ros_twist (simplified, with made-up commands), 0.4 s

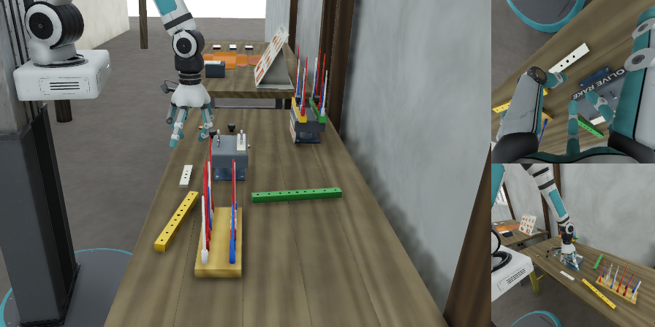R 412 -139 134, 0 0 -100, 99 -17 0, 46, tips 0 -30 146, 112 -37 129, 18 25 146, -18 25 146, -112 -37 129. Base. Camera 361 -1269 561, 16 89 -42, 98 -17 2

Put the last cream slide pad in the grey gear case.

twist: {linear: {x: -0.045, y: -0.002, z: -0.199}, angular: {x: 0.00, y: -0.01, z: 0.00}}
gripper: {position: 0.045}
thumb: {thumb_x: 0.000, thumb_y: 0.000, thumb_z: 0.000}
index: {index_x: 0.000, index_y: 0.000, index_z: 0.000}
middle: {middle_x: 0.000, middle_y: 0.000, middle_z: 0.000}
ring: {ring_x: 0.000, ring_y: 0.000, ring_z: 0.000}
little: {little_x: 0.000, little_y: 0.000, little_z: 0.000}
cmd_vel: {linear: {x: 0.000, y: 0.000}, angular: {z: 0.000}}
